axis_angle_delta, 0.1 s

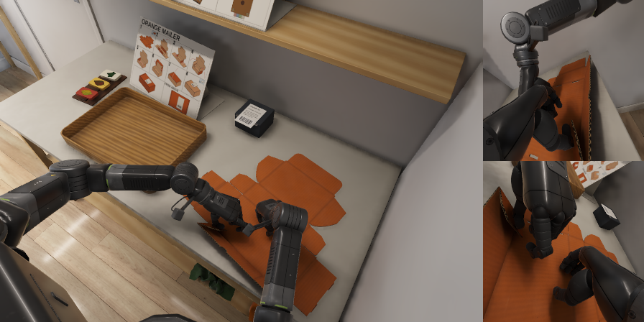R 552 -16 19, -3 -7 -100, 47 88 -7, 37, tips 15 21 124, 21 74 125, 4 73 125, -12 73 122, -28 75 109. L 462 44 43, 0 -22 -98, -44 88 -20, 22, tips 16 -21 106, 17 -72 107, 6 -44 74, -10 -40 66, -22 -39 59. Base. Camera 180 -251 894, 46 42 -78, 68 -73 1

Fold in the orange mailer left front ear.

right position: -0.6 -0.5 -1.9; rotation: -0.84 0.54 0.06 2.8; gripper: 4.0; thumb: 0.0 0.0 0.0; index: 0.1 0.4 0.1; middle: -0.1 -0.1 0.0; ring: 0.0 -0.1 0.0; little: 0.0 -0.1 0.0
left position: 0.0 -0.1 -0.1; rotation: -0.02 0.95 -0.32 0.4; gripper: 2.2; thumb: 0.1 0.0 0.0; index: 0.0 0.0 0.0; middle: 0.0 0.0 0.0; ring: 0.0 0.0 0.0; little: 0.0 0.0 0.0
base: 0.0 0.0 0.0
